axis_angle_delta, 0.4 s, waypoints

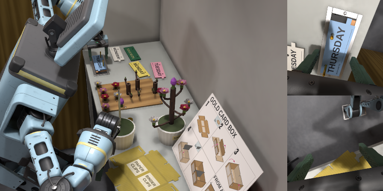R 289 -296 79, -20 0 -98, 0 100 0, 110. L 261 527 51, 1 1 -100, -98 -17 -1, 74. Base. Camera 390 -1347 1183, 5 80 -60, 100 -6 0

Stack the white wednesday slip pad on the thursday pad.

right position: 0.0 0.0 0.0; rotation: 0.11 -0.99 0.01 0.9
left position: 3.8 4.2 3.8
base: 0.1 0.0 0.0
